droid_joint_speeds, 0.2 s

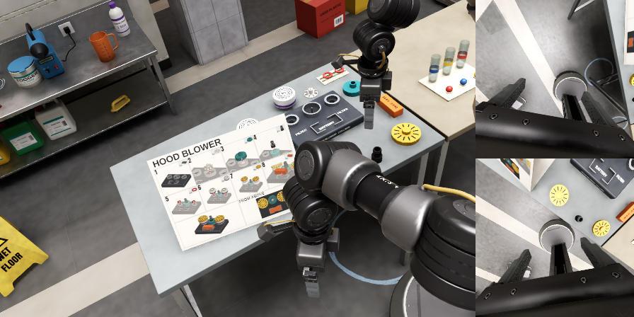R joints 145 7 -125 125 -38 32 -151, 388 -81 328, 0 0 -100, -6 -100 0, 97. L joints -43 137 48 110 -73 28 148, 480 367 318, 0 0 -100, 0 -100 0, 110. Torso joints 815. Base. Camera 390 792 1100, 29 -64 -71, -96 -22 -19

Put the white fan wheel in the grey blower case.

[-0.25, 0.36, -0.23, 0.04, -0.27, -0.25, 0.13, 0.42, 0.01, -0.01, 0.00, 0.00, 0.00, 0.00, -0.01, 0.00, -0.001, 0.000, 0.000, 0.00]
